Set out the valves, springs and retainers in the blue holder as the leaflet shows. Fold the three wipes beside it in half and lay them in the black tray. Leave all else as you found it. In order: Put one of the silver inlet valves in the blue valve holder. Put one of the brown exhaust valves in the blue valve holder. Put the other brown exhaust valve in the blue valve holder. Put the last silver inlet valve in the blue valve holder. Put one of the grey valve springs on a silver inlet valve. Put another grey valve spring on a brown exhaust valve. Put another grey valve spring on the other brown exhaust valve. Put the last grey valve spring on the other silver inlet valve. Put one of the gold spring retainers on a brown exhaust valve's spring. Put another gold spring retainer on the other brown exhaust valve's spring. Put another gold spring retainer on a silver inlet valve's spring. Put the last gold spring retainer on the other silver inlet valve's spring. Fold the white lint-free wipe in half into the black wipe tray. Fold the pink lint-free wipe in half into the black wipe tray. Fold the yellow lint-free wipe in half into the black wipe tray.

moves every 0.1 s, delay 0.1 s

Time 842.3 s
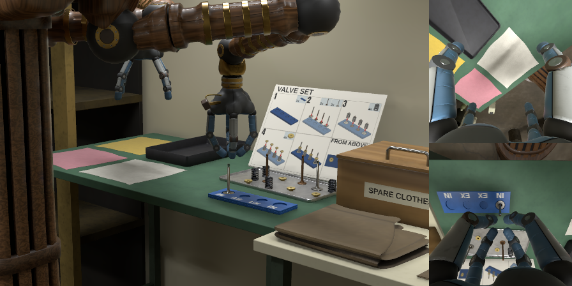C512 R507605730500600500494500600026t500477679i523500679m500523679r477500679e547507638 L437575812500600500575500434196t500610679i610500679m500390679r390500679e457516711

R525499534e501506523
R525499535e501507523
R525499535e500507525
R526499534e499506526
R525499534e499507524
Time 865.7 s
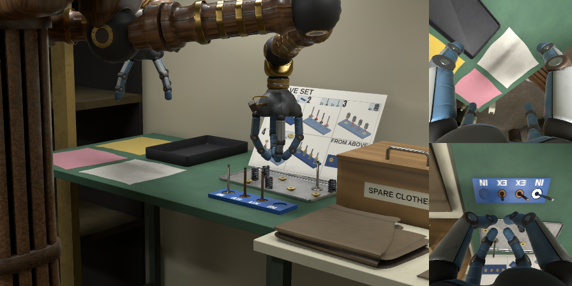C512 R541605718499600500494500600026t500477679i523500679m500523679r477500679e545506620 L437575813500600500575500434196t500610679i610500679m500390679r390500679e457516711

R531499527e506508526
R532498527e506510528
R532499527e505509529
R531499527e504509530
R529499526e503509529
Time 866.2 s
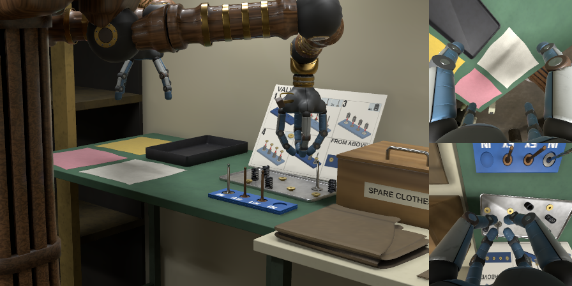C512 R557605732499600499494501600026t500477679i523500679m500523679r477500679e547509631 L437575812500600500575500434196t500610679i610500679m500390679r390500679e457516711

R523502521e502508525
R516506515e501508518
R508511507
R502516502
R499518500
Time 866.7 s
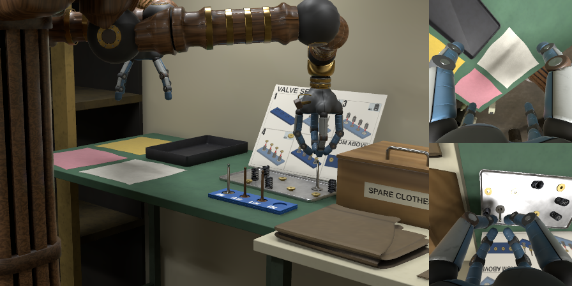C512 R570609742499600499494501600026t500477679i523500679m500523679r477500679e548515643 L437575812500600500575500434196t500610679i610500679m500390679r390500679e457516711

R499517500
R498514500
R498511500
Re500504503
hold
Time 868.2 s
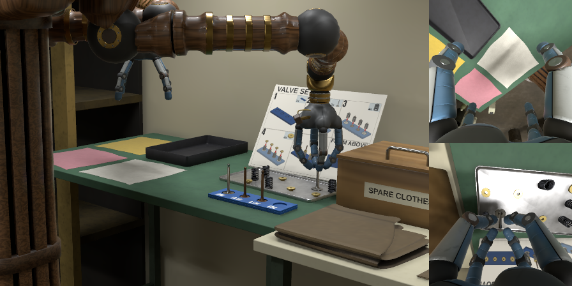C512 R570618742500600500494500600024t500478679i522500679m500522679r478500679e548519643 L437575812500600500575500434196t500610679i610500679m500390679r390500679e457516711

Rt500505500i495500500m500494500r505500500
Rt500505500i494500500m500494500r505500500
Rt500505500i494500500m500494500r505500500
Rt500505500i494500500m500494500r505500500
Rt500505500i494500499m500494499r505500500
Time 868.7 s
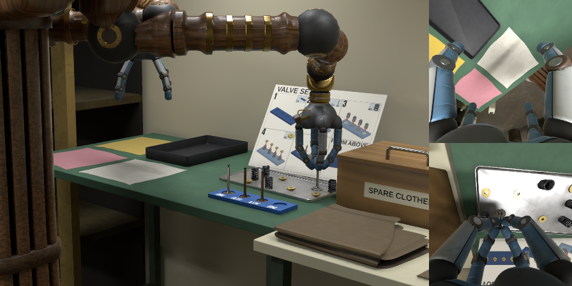C512 R570618742500600500494500600007t500487679i514500679m500513680r485500679e548519643 L437575812500600500575500434196t500610679i610500679m500390679r390500679e457516711

Rt500505500i494500499m500493499r505500500
Rt500501499i493500499m500498498r506500499
Rt500504497i495500497m500494496r504500497
Rt500508495i491500494m500488493r510500494
Rt500512494i486500491m500483491r515500491
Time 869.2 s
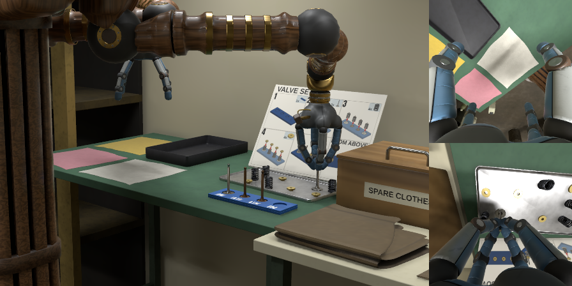C512 R570618742500600500494500600004t500488680i510500680m500512680r488500680e548519643 L437575812500600500575500434196t500610679i610500679m500390679r390500679e457516711

Rt500509496i490499494m500487493r511500494
hold
Rt500508495
Ri490500494
hold
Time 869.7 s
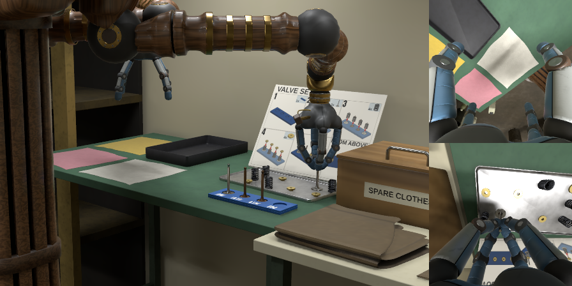C512 R570618742500600500494500600001t500490680i510500679m500511680r488500679e548519643 L437575812500600500575500434196t500610679i610500679m500390679r390500679e457516711

hold
R499494499
R499489499
R499485500
R498482500e500492503
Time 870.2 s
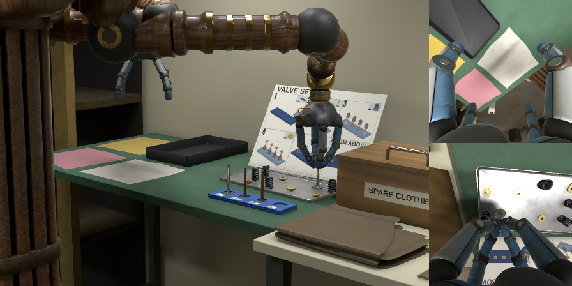C512 R570615742500600500494500600001t500489679i510500679m500511680r488500679e548518643 L437575812500600500575500434196t500610679i610500679m500390679r390500679e457516711

R498480500e500490503
R498480499e499489500
R496482496
R493484491
R488489484i491499495
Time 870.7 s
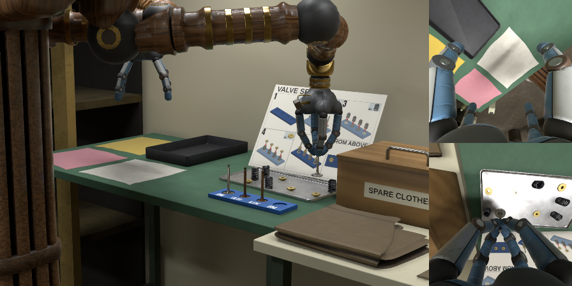C512 R569606741500600500494500600001t500489679i510500679m500511680r488500679e548512641 L437575812500600500575500434196t500610679i610500679m500390679r390500679e457516711

R483496477
R480498472e498497475
R477499469e496494471
R476499467t500510495i490500494m499486492r512500493e495495470
R477499467i489500493m499485491r513500492e494497469
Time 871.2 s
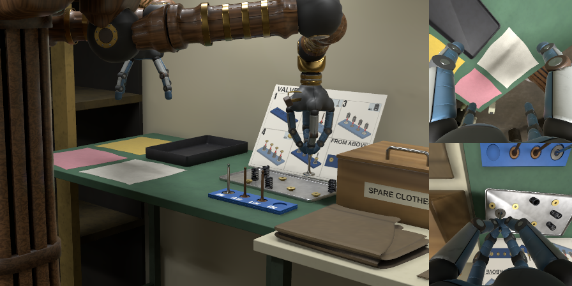C512 R559604726501600500494500600001t500489679i510500679m500511680r488500679e545507624 L437575812500600500575500434196t500610679i610500679m500390679r390500679e457516711

R477498468t500511494i488500493m499484490r515500491e493496470
R476500468t500512493i487499492m500483489e493499473
R477499468m500483490e492497472
R477499468r515500491e491496473
R478499469e490498474
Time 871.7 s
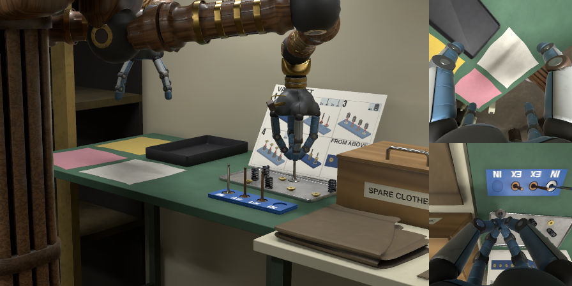C512 R547604710501600500494500600001t500490679i510500679m500510679r489500679e542505610 L437575812500600500575500434196t500610679i610500679m500390679r390500679e457516711

R481500473e490497475
R485503480
R489506486
R493511492
R496514496
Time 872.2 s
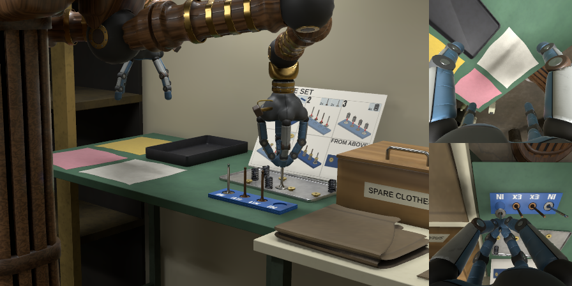C512 R538606696500600500494500600001t500490679i510500679m500511679r489500679e536505597 L437575812500600500575500434196t500610679i610500679m500390679r390500679e457516712

R498515498
R498514499
R498512500
R498509500
R499504500i488500493m499483490
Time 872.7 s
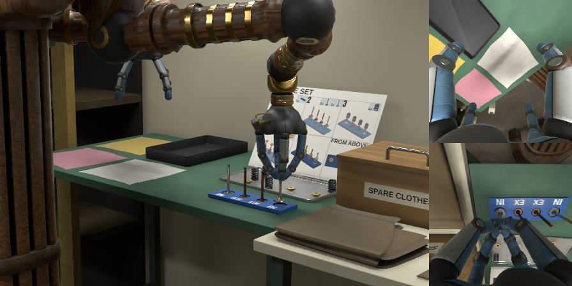C512 R538614696500600500494500600001t500490679i510500679m500511679r489500679e537510597 L437575812500600500575500434196t500610679i610500679m500390679r390500679e457516711

hold
hold
hold
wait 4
R499500500
R499501500
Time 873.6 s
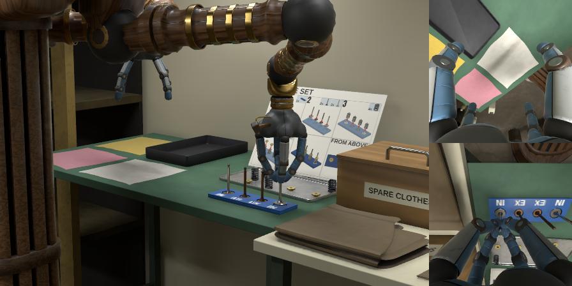C512 R538615696500600500494500600001t500490679i510501679m500511679r489500679e537511598 L437575812500600500575500434196t500610679i610500679m500390679r390500679e457516711

R498502500
R498502500
R498502500
R499501499e501500503
R499500499
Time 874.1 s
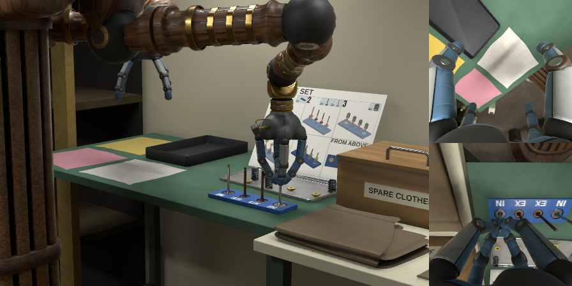C512 R538617696500600500494500600001t500490679i510501679m500511679r489500679e538511598 L437575812500600500575500434196t500610679i610500679m500390679r390500679e457516711

Ri489499494
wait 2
Rt500506496i494500497m500491495r508500495
Rt500501500i499500500m500499500r501500500
Rt500499500i501500500m500501500r499500500
Rt500499500i502500500m500502500r498500500
Rt500498499i502500499m500502499r498500499
Rt500497499i503500499m500503499r497500499
Rt500491500i508500500m500509500r492500500
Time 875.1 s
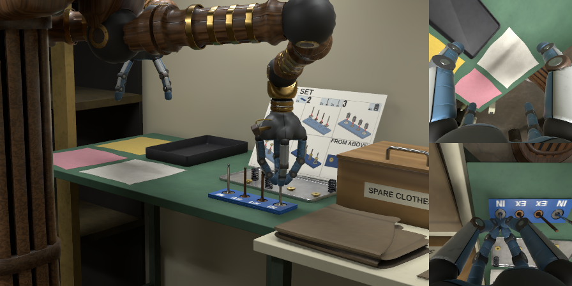C512 R538617696500600500494500600006t500487679i512500679m500513679r486500679e538511598 L437575812500600500575500434196t500610679i610500679m500390679r390500679e457516711

Rt500490500i510500500m500510500r491500500
Rt500493500r493500501
Rm500504500
hold
hold
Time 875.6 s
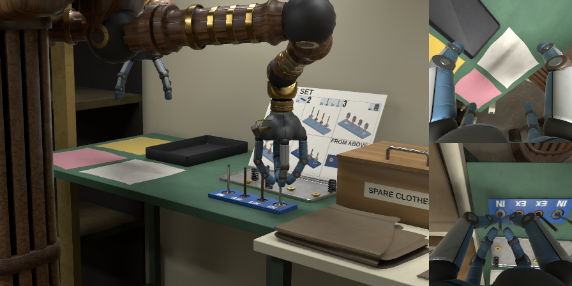C512 R538617696500600500494500600026t500477679i523500679m500523679r477500679e538511598 L437575812500600500575500434196t500610679i610500679m500390679r390500679e457516711

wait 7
R499495500t500495500i505500500m500505500r495500500
R499489500t500494500i506500500m500506500r494500500
R498482500
R499476501
R504476505
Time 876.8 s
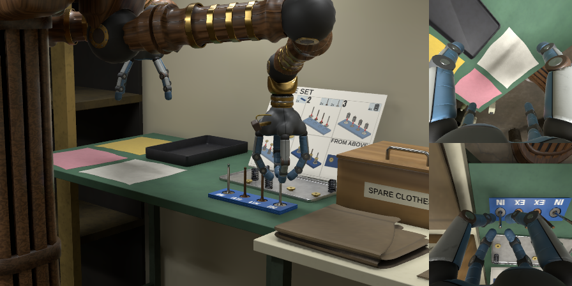C512 R538611696500600500494500600037t500472679i528500679m500528679r472500679e537507597 L437575812500600500575500434196t500610679i610500679m500390679r390500679e457516711

R510482511e503490509
R519491519e508497519
R527497525e511505525
R530500528e512508529
R530500528e511509528
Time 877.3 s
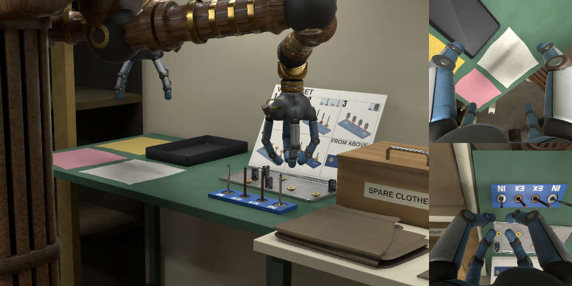C512 R546605703500600500494500600038t500471679i528500679m500529679r471500679e540505604 L437575812500600500575500434196t500610679i610500679m500390679r390500679e457516711

R529500528e510508528
R529501528e509508529
R528502527e508509529
R526504525e507511528
R523508523e506512526
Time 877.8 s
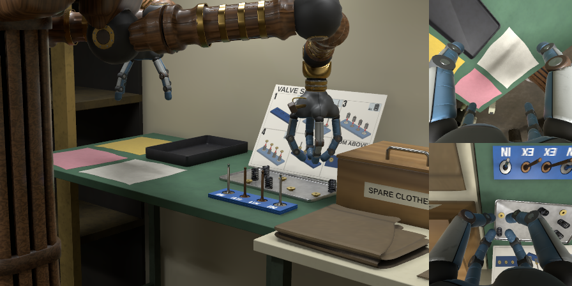C512 R566607720499600499494501600038t500471679i528500679m500529679r471500679e546510623 L437575812500600500575500434196t500610679i610500679m500390679r390500679e457516711

R519512521
R517515520
R515517519
R512517515
R508517511e502514517
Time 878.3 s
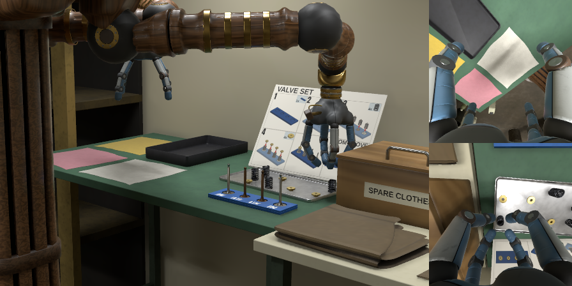C512 R577615732499600499494501600038t500471679i528500679m500529679r471500679e548519636 L437575812500600500575500434196t500610679i610500679m500390679r390500679e457516711

R505518506e501511513
R501518503
R499518501
R499516500
R498513500
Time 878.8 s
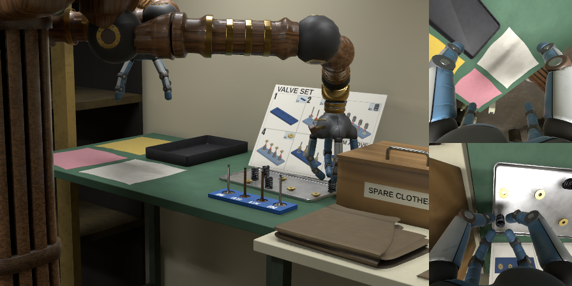C512 R579626734500600499494500600038t500471679i528500679m500529679r471500679e548525640 L437575812500600500575500434196t500610679i610500679m500390679r390500679e457516711

R498510500
hold
R499500500
hold
hold
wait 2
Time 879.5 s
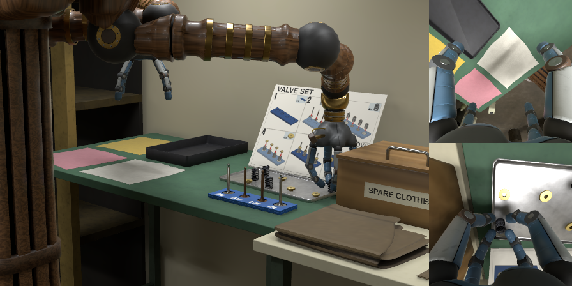C512 R579630734500600500494500600038t500471679i528500679m500529679r471500679e548527640 L437575812500600500575500434196t500610679i610500679m500390679r390500679e457516711

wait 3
Rt500505500i496500500m500495500r506500500
hold
Rt500505500i495500500m500494500r506500500
Rt500505500i495500500m500494500r506500500
Rt500505500i495500500m500494500r506500500
Rt500505500i495500500m500494500r506500500
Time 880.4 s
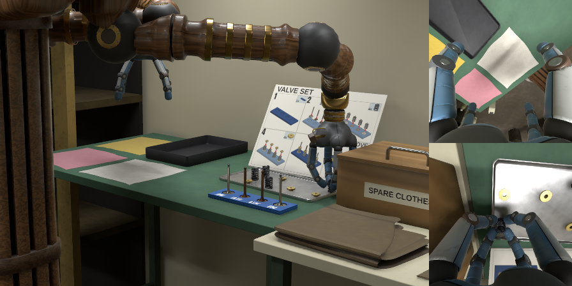C512 R579630734500600500494500600024t500478679i523500679m500522679r479500680e548527640 L437575812500600500575500434196t500610679i610500679m500390679r390500679e457516711

Ri495500500m500498499r504500499
Rt500502498i497500498m500495497r505500497
Rt500505497i493500496m500491495r509500495
Rt500508495i489500493m500487493r513500493
Ri488500493m500487493r513500493
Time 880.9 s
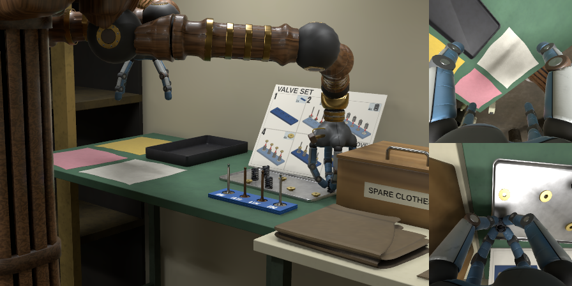C512 R579630734500600500494500600020t500480679i521500679m500520679r481500679e548527640 L437575812500600500575500434196t500610679i610500679m500390679r390500679e457516711

Rt500508496
hold
Rm500488494
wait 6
R498494500
R498488500
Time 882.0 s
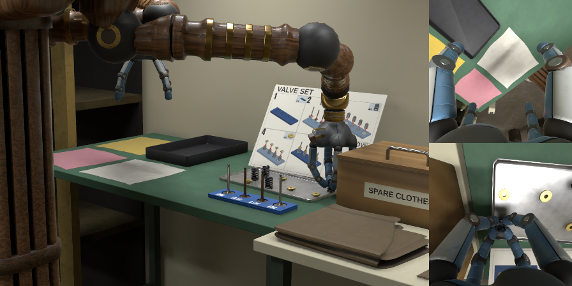C512 R579630734500600500494500600019t500481679i520500678m500519679r482500679e548527640 L437575812500600500575500434196t500610679i610500679m500390679r390500679e457516711

R499481499e500489500
R498476499e500487500 Le500499501
R495475497e501489497
R492477493e500489493 Le500501500
R486478486e499487486
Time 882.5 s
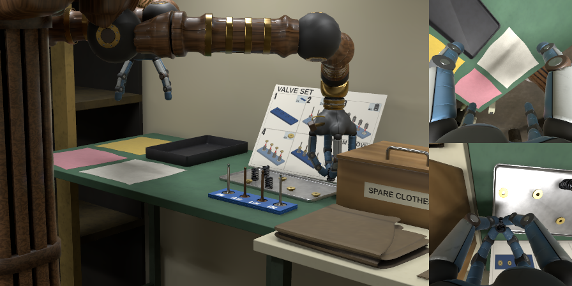C512 R578619733500600500494500600019t500481679i520500678m500519679r482500679e548519636 L437575812500600500575500434196t500610679i610500679m500390679r390500679e457515711

R478479480e498488478 Le500507501
R474479476e496485474
R472479474e495485474
R472479474e494485473
R471482474e493487473
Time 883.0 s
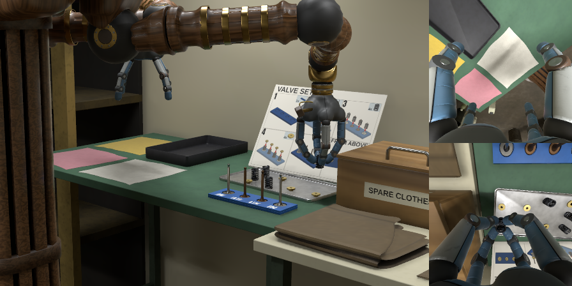C512 R566607722501600500494500600019t500481679i520500678m500519679r482500679e545509621 L437575812500600500575500434196t500610679i610500679m500390679r390500679e457516711

R471486474e493491476
R472490474e492492474
R472494473e492495477
R472497473e491495475
R472499474e491497477
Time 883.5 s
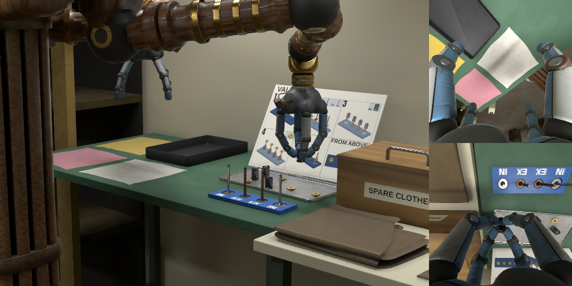C512 R550602707501600500494500600019t500481679i520500678m500519679r482500679e540503605 L437575812500600500575500434196t500610679i610500679m500390679r390500679e457517712

R473500476e491497478
R477501480
R483503485
R490507491
R495508497
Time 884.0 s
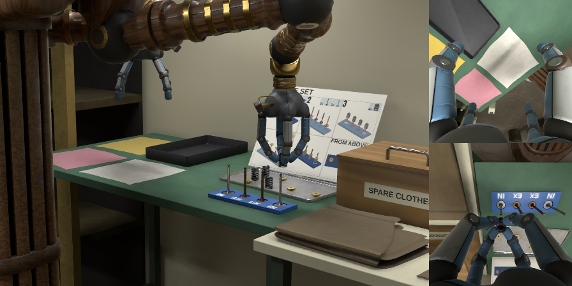C512 R539603696501600500494500600019t500481679i520500678m500519679r482500679e536503596 L437575812500600500575500434196t500610679i610500679m500390679r390500679e457517712

R497505499
hold
hold
hold
Rt500508496r512499494
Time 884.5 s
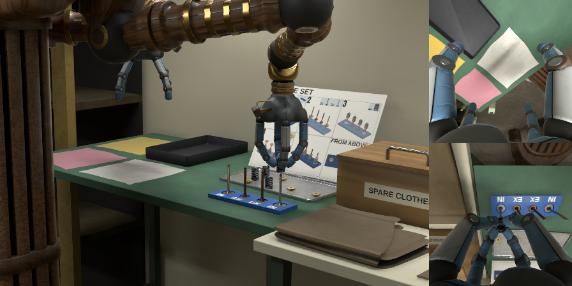C512 R538605696500600500494500600019t500481679i520500678m500519679r482500679e536504596 L437575812500600500575500434196t500610679i610500679m500390679r390500679e457517712

hold
hold
hold
Rt500507496i490500495m500491495r511499494
Rt500506497i492500497m500492497r509499496
R499499500
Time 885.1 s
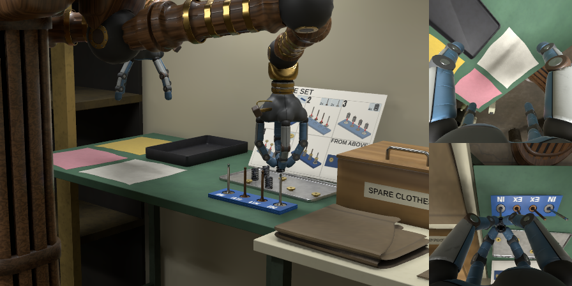C512 R538605696500600500494500600019t500481679i520500678m500519679r482500679e536504596 L437575812500600500575500434196t500610679i610500679m500390679r390500679e457517712

R499503500i492500496
R499508500r509499495
R499512500
R499515500
R498517500e503511503
